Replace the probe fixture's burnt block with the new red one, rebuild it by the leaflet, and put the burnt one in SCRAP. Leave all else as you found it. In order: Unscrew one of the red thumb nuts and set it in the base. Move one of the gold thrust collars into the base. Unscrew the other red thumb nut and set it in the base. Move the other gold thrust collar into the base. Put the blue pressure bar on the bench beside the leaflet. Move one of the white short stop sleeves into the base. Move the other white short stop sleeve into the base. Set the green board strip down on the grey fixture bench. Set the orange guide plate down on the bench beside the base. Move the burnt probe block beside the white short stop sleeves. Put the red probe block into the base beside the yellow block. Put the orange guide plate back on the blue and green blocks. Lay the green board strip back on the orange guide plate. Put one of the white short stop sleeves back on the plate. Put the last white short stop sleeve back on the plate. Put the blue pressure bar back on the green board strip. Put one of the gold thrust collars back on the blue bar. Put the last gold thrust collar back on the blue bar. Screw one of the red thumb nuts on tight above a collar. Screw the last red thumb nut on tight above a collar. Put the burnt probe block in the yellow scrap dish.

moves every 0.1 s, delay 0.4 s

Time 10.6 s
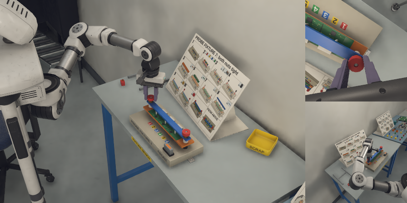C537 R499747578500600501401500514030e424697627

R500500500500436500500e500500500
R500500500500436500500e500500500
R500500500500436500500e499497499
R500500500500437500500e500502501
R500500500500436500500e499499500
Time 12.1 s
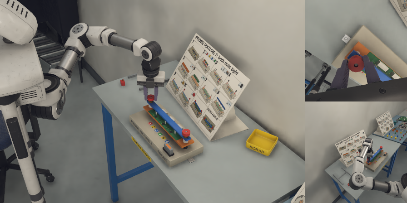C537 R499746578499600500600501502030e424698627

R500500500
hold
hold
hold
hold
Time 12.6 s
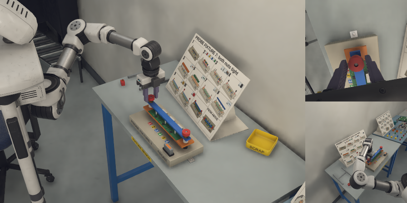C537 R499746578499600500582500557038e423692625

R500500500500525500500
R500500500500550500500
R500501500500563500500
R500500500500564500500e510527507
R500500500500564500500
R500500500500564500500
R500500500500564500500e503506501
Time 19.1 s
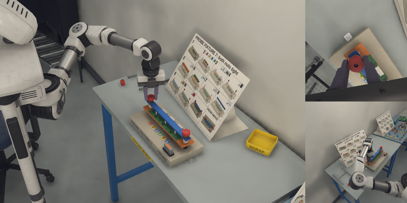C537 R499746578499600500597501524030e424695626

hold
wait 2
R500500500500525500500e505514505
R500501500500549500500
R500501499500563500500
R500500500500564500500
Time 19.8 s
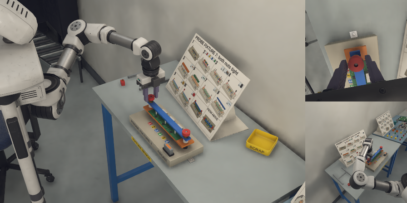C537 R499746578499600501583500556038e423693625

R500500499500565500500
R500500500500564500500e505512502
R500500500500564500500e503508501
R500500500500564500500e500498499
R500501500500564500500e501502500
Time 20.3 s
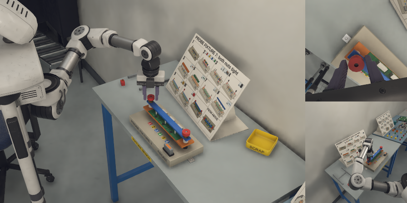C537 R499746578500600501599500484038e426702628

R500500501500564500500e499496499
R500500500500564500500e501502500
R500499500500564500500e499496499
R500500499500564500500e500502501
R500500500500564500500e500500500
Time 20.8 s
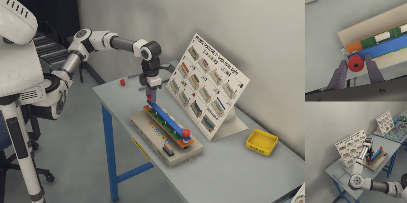C537 R499746578499600501530501405038e427706629

R500501500500564500500e501504501
R500500501500564500500e499499500
R500500500500564500500e500500500
R500500500500564500500e499497499
R500500500500564500500e500500500
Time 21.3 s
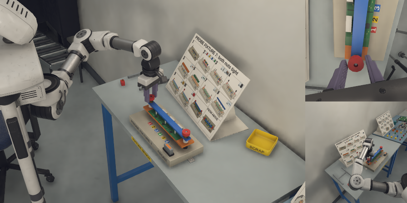C537 R499746578500600501428500431038e427706629

R500500500500564500500e499498500
R500500500500564500500e501501500
R500500500500564501500e500497499
R500500500500564500500e500500500
R500500500500565500500
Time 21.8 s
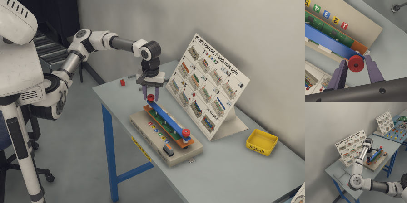C537 R499746578500600501406500533038e427706629

R500500500500565500500e505510501
R500500500500560500462e501502500
R500499500501539500500
R500500500500517500500
R500500500500503500500
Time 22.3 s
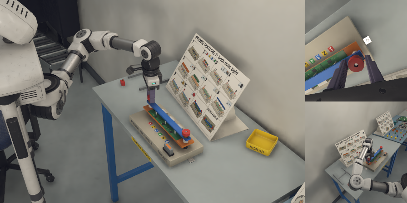C537 R498746578500600500488500599038e427707629

hold
hold
R500500500500475500500
R500500500500450500500
R501500500500437500500
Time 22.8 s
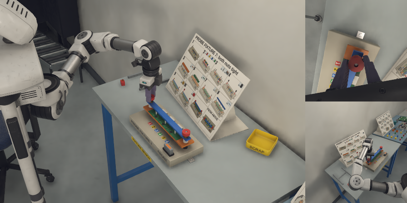C537 R498746578499600500544500590030e428708629

R501500500500436500500e491473493
R501500500500436500500e492479495
R501500500501435500500e496489497
R500500500500436500500e500501500
R500500500500436500500e499499500
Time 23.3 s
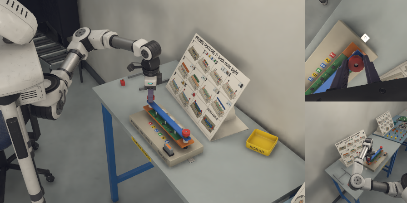C537 R498746578499600500492500600030e426703628

R500500501500436500500e500500500
R500500501500435500500e499497499
R500500501500435500500e501502500
R500500500500435500500e501500500
R500500500500436500500e501503501
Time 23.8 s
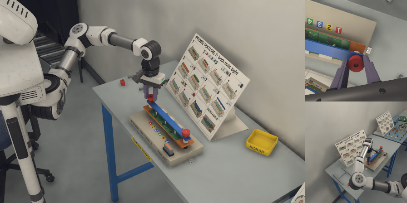C537 R499746578499600500407499537030e424697627

R500500500500436500500e500498499
R500500501500436500500e500499499
R499500500500435500500e501501500
R499500500500435500500e500500500
R499500500500436500500e501503501
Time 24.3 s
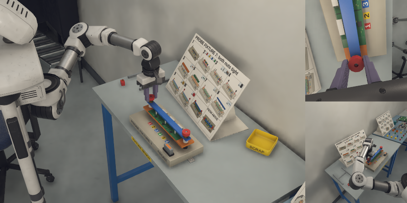C537 R499746578500600501426500433030e424697627

R499500500500436500500e499497499
R499500500500436500500e500500500
R499500500500435500500e499497499
R499500500500436500500e501503501
R500500499500436500500e501502501
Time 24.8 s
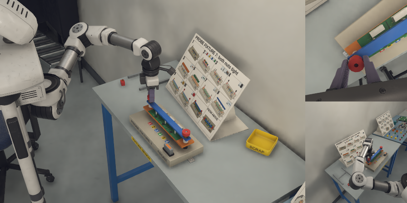C537 R499746578500600501527501404030e424697627

R500500499500436500500e500502501
R500500499500435500500
R500500500500439500510e493483494
R500500500500460499508
hold
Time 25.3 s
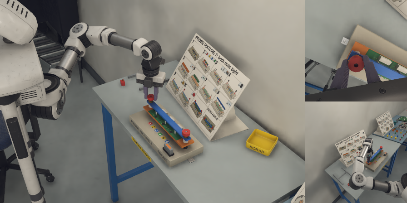C537 R499746578499600501598501481030e424697627

R500500500500497500500
R500500500500500500500
hold
hold
hold
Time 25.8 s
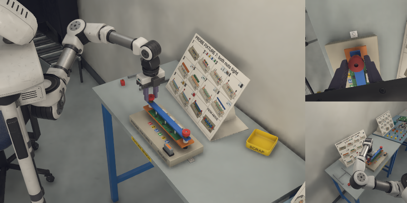C537 R498746578500600501582500557040e422692625

hold
R500500500500523500500
R500500500500545500500
R500500500500558500500
R500500500500558500500
R500500500500559500500e510525506
R500500500500559500500
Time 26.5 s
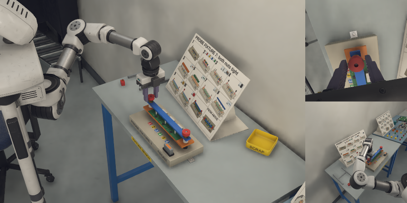C537 R498746578500600501587500550038e423693625

R500501499500559500500e504509502
R500501500500559500500
R500500500500559500500e499498500
R500500500500559500500e500500500
R500499500500559500500e502500499
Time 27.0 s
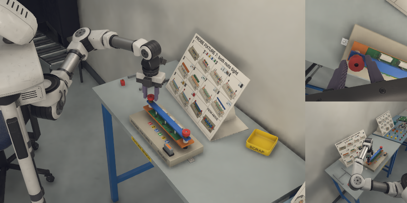C537 R499746578500600500588500453038e427705629

R500500500500559500500e500500500
R500500500500559500500e500500500
R500500500500559500500e499496499
R500500500500559500500
R500500500500558500500e499498500
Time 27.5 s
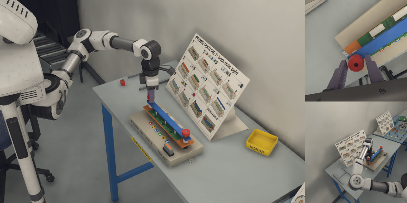C537 R498746578499600501506501400038e427706629

R500500500500559500500e500500500
R500500500500555500462e500500500
R500501500500536500500
R500500500500515500500
hold
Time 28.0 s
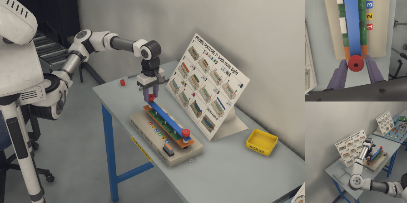C537 R499746578499600501418500442038e428706629

hold
hold
hold
hold
R500499500500478500500
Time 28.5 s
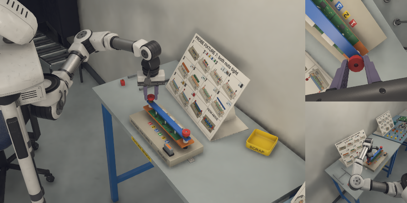C537 R499746578500600501400500491031e428707629

R500499500500455500500e493480496
R500499500500443500500
R500499500500442500500
R500499500500442500500e495486496
R500499500500442500500e497493498
R500499500500442500500e500500500
R500499500500442500500e499499500
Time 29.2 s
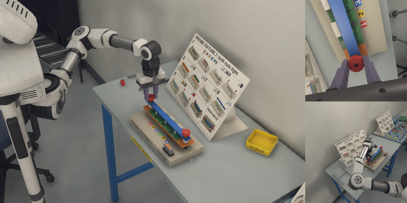C537 R499746578500600501416500446030e426701628

R500499500500442500500e500502501
R500499500500442500500e499499500
R500499500500442500500e501501500
R500499500500441500500e500498499
R500499500500441500500e500501500
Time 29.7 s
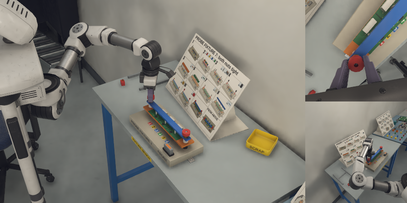C537 R499746578499600501500501400030e424697627

R500498500500442500500e500498499
R500498500500442500500e500500500
R500497500500442500500e499497499
R500497500500442500500
R500497500501446500500e496487496
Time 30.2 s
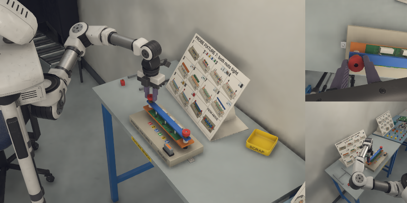C537 R499746578499600500585501447030e424697627

R499499500501464500500
R500500500500485500500
hold
hold
hold
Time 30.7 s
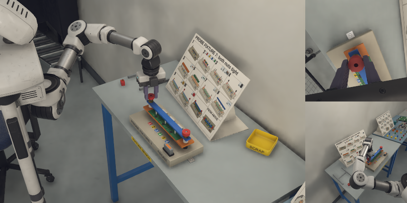C537 R499745578499600501591500541030e423693625

R500494500e501501500
R500488499500502500500
R498488498500511500500
R495492498500523500500
R491497496500538500500
R488501494500549500500
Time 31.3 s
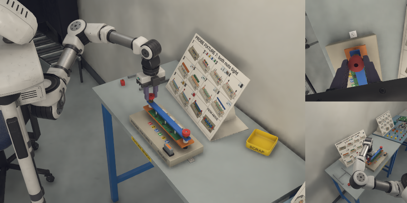C537 R499744578499600501585500553030e423693625

R485504492500555500500e503526510
R483506492500556501500e503528510
R482507492500556501500e497514506
R482509491500557500500e493509505
R483511492500557500500e490503504
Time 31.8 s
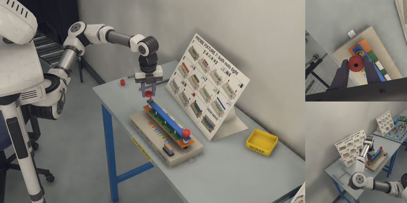C537 R496741576500600501600500508030e423697627

R485515493500557500500e495512505
R488517494500556501500e494506504
R491519495499556501500e497511504
R494518497500556500500e495504503
R496518498499557500500e499511503
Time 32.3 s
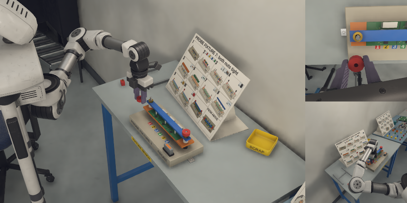C537 R487745572500600501562501422030e422705630

R498514499500557500500e501514504
R499512500500555500500e500509502
R500508500500546500500e500504501
R499506500500534500500
R500503500500519500500
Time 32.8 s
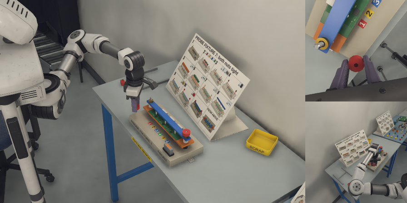C537 R483753570500600501470501405030e420709632

hold
hold
hold
R500507500
R500514500
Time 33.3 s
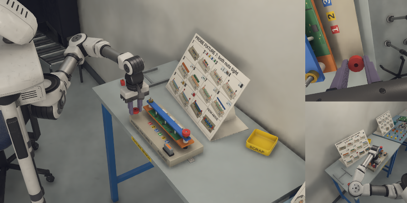C537 R482758570500600501416500446030e420714633

R500516500
R500511500500500500513
R500506499
R500502500
R500500500
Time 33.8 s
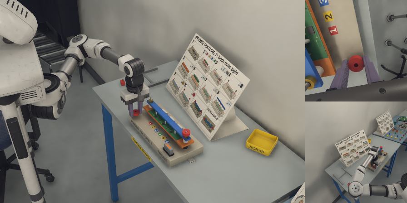C537 R482761570499600501415500447030e421715633

hold
hold
hold
hold
R500493500
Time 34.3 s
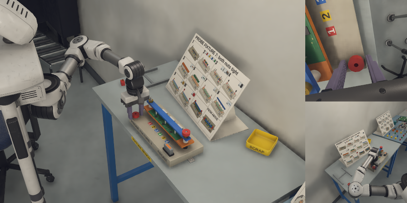C537 R482763570499600501415500447043e421716633

R500483500500500500489
R502469501
R504459502e498471494
R512455505e499462490
R520458509e503466489
R531471514e512483491
R536485518
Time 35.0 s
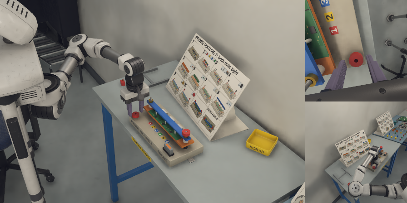C537 R483757570500600501415500447043e421713633

R530500515
R518508510
R508508504
hold
hold
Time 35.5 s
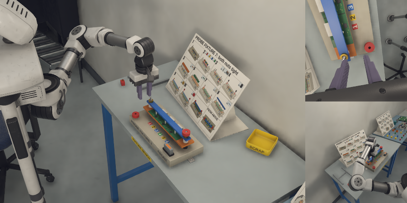C537 R494740575499600500415499447032e424701628

hold
R500508500
R500515500500500499500
R499518500
R499514500
hold
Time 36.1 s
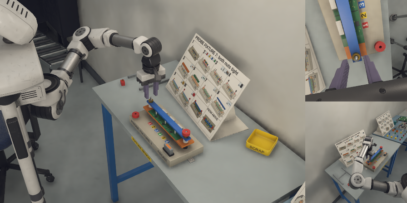C537 R499742578499600501415500447032e427702628

R500502500
R500500500
R500500500500500500468
hold
hold
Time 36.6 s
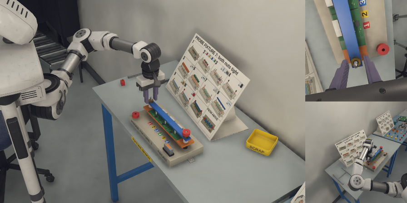C537 R498749578500600501415500447032e426705629

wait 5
R500499500
R500495500
R500485500
R499476499
R495475493
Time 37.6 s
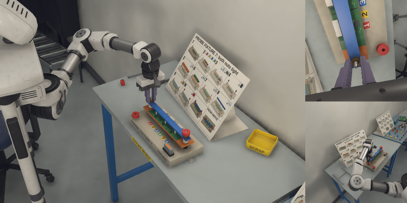C537 R499749578500600501415500447019e426705629

R489482486
R481499475
R476516468
R477533470
R482541477499500501500
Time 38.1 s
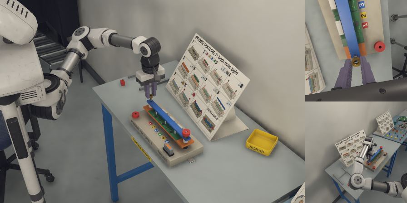C537 R498741577500600501415501447019e426702628

R490538487
R496529494
R499515498
R499506500
R500500500
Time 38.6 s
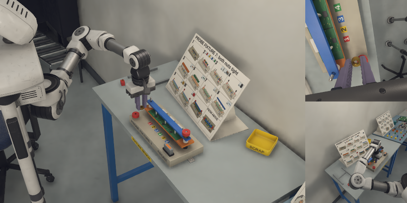C537 R488750564500600501415501447019e427703628

hold
hold
R500507500
R500514500
R500515500
R501511501500500500513
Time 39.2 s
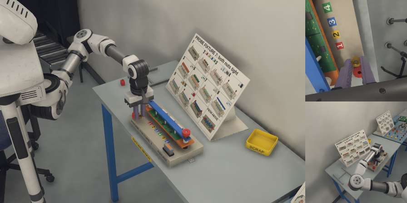C537 R487758562500600500415500447019e427706629

R500505500
R500502500
hold
hold
hold
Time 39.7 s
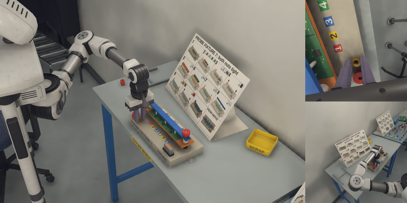C537 R487763563499600500415500447019e428708629

R500497500
R501492499500502500511
R505480496500511500500
R510469490500523500500
R520466481500538499500
R529469474500549500500
R537476468500555500500
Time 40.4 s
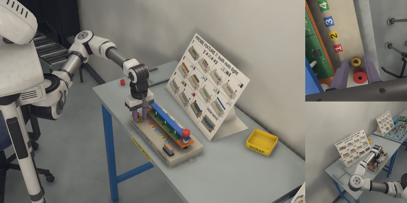C537 R487762562500600500415500447032e428708629

R539482465501557500500e547493468
R540487464500557499500e543491465
R541488464500557499500
R541490464500557500500
R541490464500557499500e536494458
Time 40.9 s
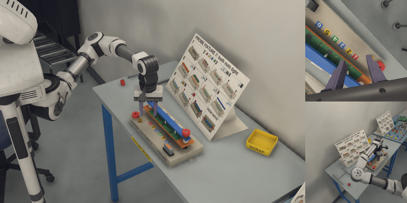C537 R499747553500600500401500511043e443706621

R540490465500556499500e530491458
R538490467500555498500e528496458
R531496474500546499500e523504466
R522502482500534499500
R511503492500518499500
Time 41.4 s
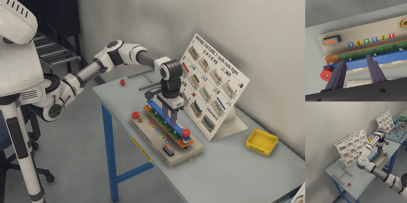C537 R519741535499600500454499589043e465705602

R503503497500507499500
hold
R500501501
hold
hold
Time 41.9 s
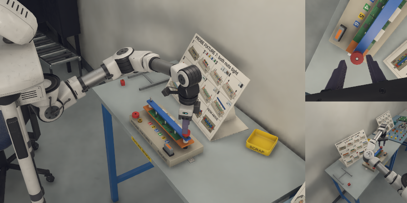C537 R533739524499600500522500598043e475705588

hold
R501508500
R501516500
R501519501
R501514501
R500508501
